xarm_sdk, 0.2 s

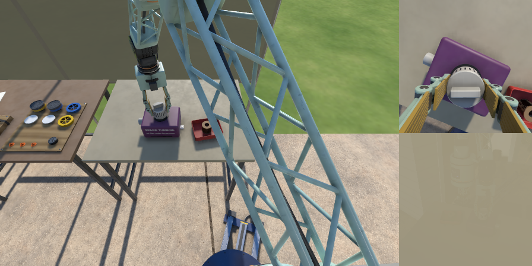R 619 662 152, 0 0 -100, 60 -80 0, 72. Base. Camera 50 235 832, 57 20 -79, 34 -94 0
arm.set_servo_cartesian([619.1, 661.8, 151.8, 180.0, 0.0, 36.6])
arm.set_gripper_position(349)
base.move(0.0, 0.0, 0.0)

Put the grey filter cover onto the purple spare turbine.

arm.set_servo_cartesian([619.0, 661.9, 150.8, 180.0, 0.0, 23.8])
arm.set_gripper_position(308)
base.move(-0.1, 0.0, 0.0)
